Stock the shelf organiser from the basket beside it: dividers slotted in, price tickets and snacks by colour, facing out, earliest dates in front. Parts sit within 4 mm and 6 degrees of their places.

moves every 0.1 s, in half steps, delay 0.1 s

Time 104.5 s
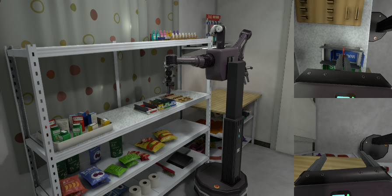C515 R768627853526595485440504420110e745496825 L542627773499599516565513425003e545541690

L438498413500500507500
L440500412499500505500
L442500411497498506500
L444500410497498506500
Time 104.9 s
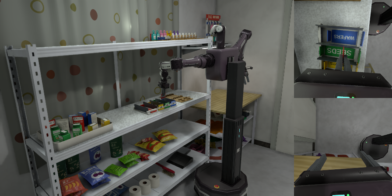C515 R768627853526595485440504420110e745496825 L528627754495599516565515425003e554547674

L445500409496500505500
L449498407496500505500
L451498406497500506500
L453500407496500505500
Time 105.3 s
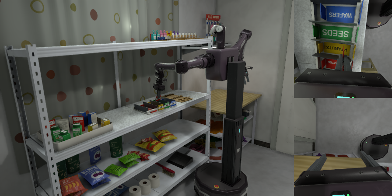C515 R768627853526595485440504420110e745496825 L515627734491599513565516425003e563551665

L457508409494498501500e514488485
L463518420492498498500e501482497
L477532451488500491500e479490519
L488540484486500487500
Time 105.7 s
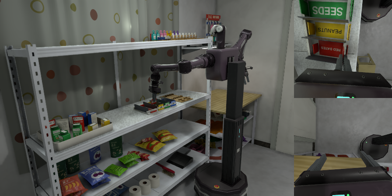C515 R768627853526595485440504420110e745496825 L505629714490599509565513425003e567549661

L499536498489500488500
L503524501492500491500
L503510498
hold
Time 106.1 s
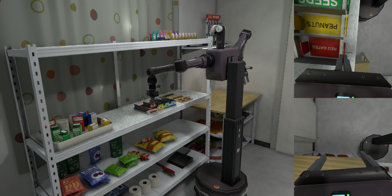C515 R768627854526595485440504420110e745496825 L503637712499600500566501425003e559548668

hold
hold
hold
hold
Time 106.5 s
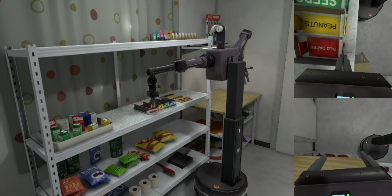C515 R768627853526595485440504420110e745496825 L504637711500600500566501425003e559548668

hold
L503498501
hold
L503498501
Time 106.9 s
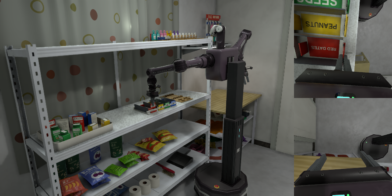C515 R768627853526595485440504420110e745496825 L504638712500600500566500425003e559548668

hold
hold
hold
L504508500
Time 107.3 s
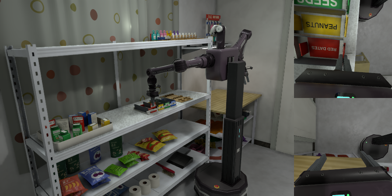C515 R768627853526595485440504420110e745496825 L504637712500600500566500425003e559548668

L506518499
L504522500
L502522499
L502522499
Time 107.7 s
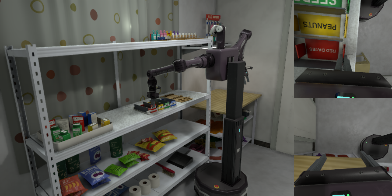C515 R768627853526595485440504420110e745496825 L504642712500600500566500424003e559548669

L502522499498500501500
L502518499
L502516499
L502508499
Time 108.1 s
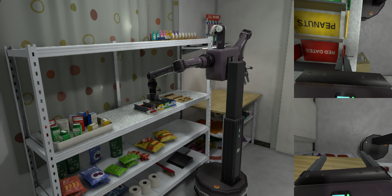C515 R768627853526595485440504420110e745496825 L504646712499600499566500425003e557548670

hold
hold
hold
L503504498500500500513
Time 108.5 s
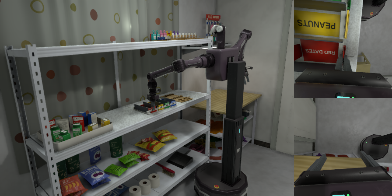C515 R768627853526595485440504420110e745496825 L504646712500600500566500425003e557548670

hold
hold
hold
hold
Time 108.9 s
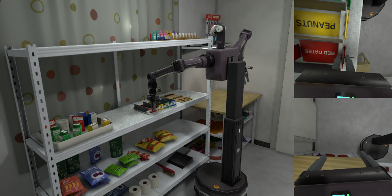C515 R768627853526595485440504420110e745496825 L504647712500600500566500425016e557548670

L502498499
hold
hold
L502498499
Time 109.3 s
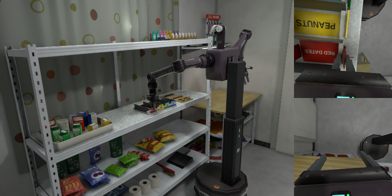C515 R768627853526595485440504420110e745496825 L504647712500600500566500425016e557548670

L502496499500500500540
L502486499500500500540
L502472499500498500540
L504458495500488500540
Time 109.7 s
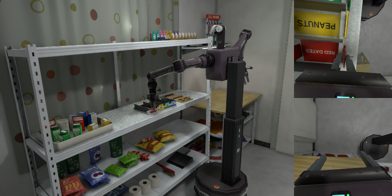C515 R768627853526595485440504420110e745496825 L504645712500600500566500425026e558548670

L507454492500478500534
L509468492502470499500
L510486490502466499500
L510494490500464500500
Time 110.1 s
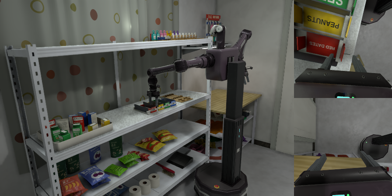C515 R768627853526595485440504420110e745496825 L506637711500600500579500438066e560548667

L508496491501464502500
L510496490501464502500
L509494488501464502500
L509494488501464502500e513506490
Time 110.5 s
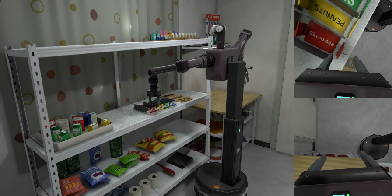C515 R768627853526595485440504420110e745496825 L507637709499600500593501463067e563548665

L510496490503464501500e513512490
L510496490502466499500e510502490
L510496490500466500500e509494492
L510496490500464500500e511494491
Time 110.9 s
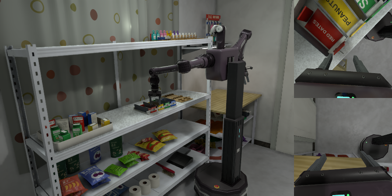C515 R768627853526595485440504420110e745496825 L509636707498600501599502489067e565549662

L507494489503464501500e510492490
L509494488503464501500e510490490
L512494489503464501500e512488489
L510496490503464501500
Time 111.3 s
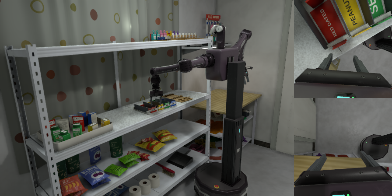C515 R768627853526595485440504420110e745496825 L511635704497600502598502518067e568548660

L510496490503464501500
Re499500498 L510494490502464499500e509490492
L507494489502466499500
L509496488501466502500
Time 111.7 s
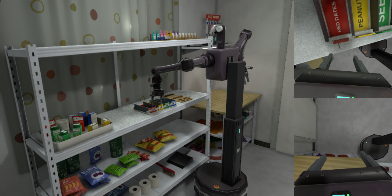C515 R768627853526595485440504420110e745496825 L513634702497600503590502544067e571546658

L510494490503464501500e514488492
L510494490503464501500e508476498
L510496490502464499500e509478495
L510496490503464501500e512492493
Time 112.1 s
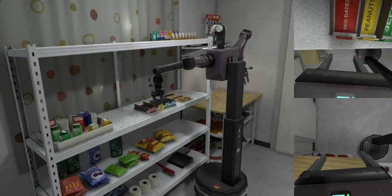C515 R768627853526595485440504420110e745496825 L514633700495600503574501567067e573543656

L510496490503464501500e512500493
L510496490503464501500
L509494488503466501500
L507494489504468500500
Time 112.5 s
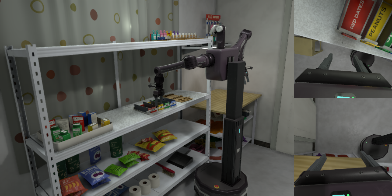C515 R768627853526595485440504420110e745496825 L516632698494600503552500585067e576541654

L508496491503470498500e506486499
L508498493502480499500
L505498497500488500500
hold
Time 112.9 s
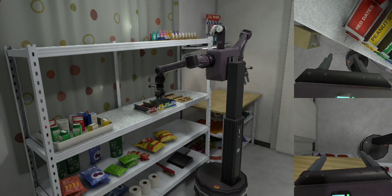C515 R768627853526595485440504420110e745496825 L517632696494600504535498594067e578539653

hold
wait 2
L502498496
hold
hold
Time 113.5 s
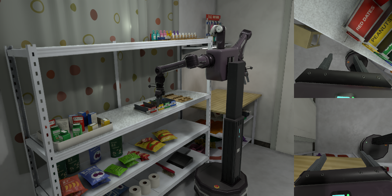C515 R768627853526595485440504420110e745496825 L517632696494600504534498594067e579539653

hold
B500502500
B499505499
B498510498
B497516498
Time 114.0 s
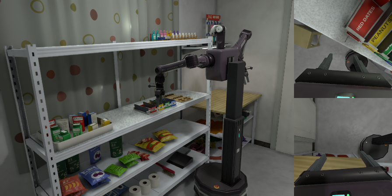C515 R768627852526595485440503420110e744496824 L517631696494600504534499594067e578539653

B496522497
B496527496
B495532495
L498502497 B494536495
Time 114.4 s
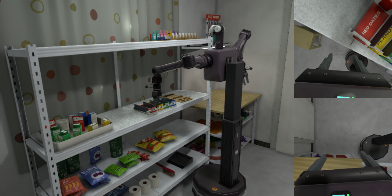C515 R762627843526595484439504421110e739496816 L509631689494600504535498594067e571539646

B493540494
B493544493
B492548493
B491552493
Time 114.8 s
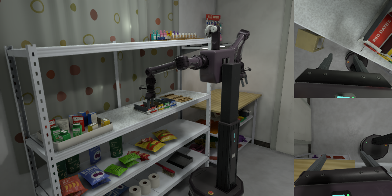C515 R752627826525595484437504422110e729496801 L496631677494600504537499593067e558539634

B491555492
B491557491
B491560491
B490562491
